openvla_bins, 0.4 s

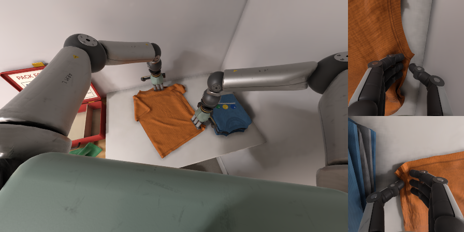R 154 41 710, -2 52 85, -88 39 -25, 10, tips 0 -13 141, 23 16 145, 0 16 145, -23 16 145. L -110 -210 855, -3 28 96, -17 -95 27, 11, tips 0 15 145, 23 -13 146, 0 -13 147, -23 -13 146. Base. Camera 652, 0 -51 -86

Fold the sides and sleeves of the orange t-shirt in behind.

128 128 128 128 128 128 35 128 126 130 128 130 129 128 129 128 128 130 129 128 128 128 128 128 128 24 128 128 128 128 127 128 128 128 128 128 128 128 128 128 128
